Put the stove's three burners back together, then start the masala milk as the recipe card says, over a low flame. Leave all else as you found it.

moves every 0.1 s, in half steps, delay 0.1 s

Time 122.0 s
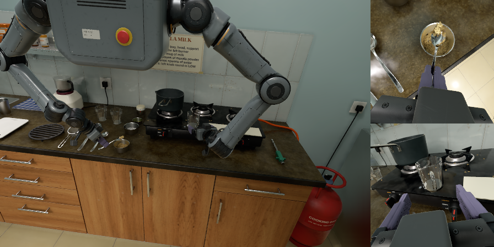C528 R527635496473521594596500527094e578555425 L411659479540585535563502422007e324556475

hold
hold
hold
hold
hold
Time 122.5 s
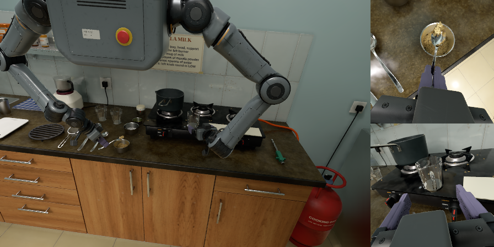C528 R527635496473521594596500527094e578555425 L411659479540585535563502422007e324556475

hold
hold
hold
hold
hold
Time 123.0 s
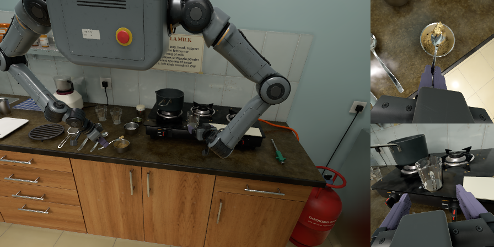C528 R527635496473521594596500527094e578555425 L411659479540585535563502422007e324556475

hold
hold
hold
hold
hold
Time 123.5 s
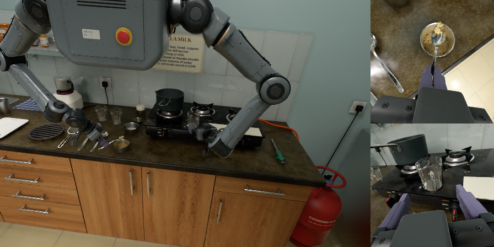C528 R527635496473521594596500527094e578555425 L411659479540585535563502422007e324556475

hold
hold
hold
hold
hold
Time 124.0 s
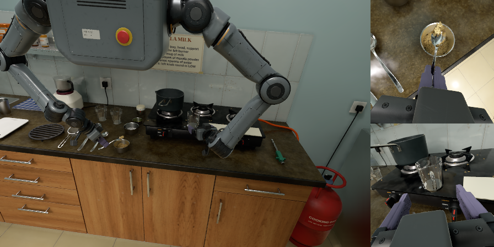C528 R527635496473521594596500527094e578555425 L411659479540585535563502422007e324556475

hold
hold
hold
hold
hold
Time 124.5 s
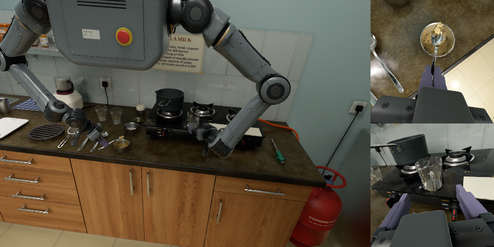C528 R527635496473521594596500527094e578555425 L411659479540585535563502422007e324556475

L499498502486504503500
L496496502471508504500
L493494507465510505500
L492494504462510506500
L493492503459510506500e506470551
